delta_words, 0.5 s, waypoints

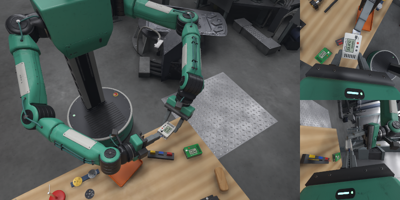R 53 702 360, 79 22 57, 14 -97 18, 1. L 115 715 420, -31 88 -37, -78 0 63, 49. Camera 854, 3 79 61, 100 -4 0

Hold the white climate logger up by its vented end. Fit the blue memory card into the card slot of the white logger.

R right 9 down 3 away 12 tipaway 0 close 1 L left 1 up 1 near 1 tipaway 0 close 10
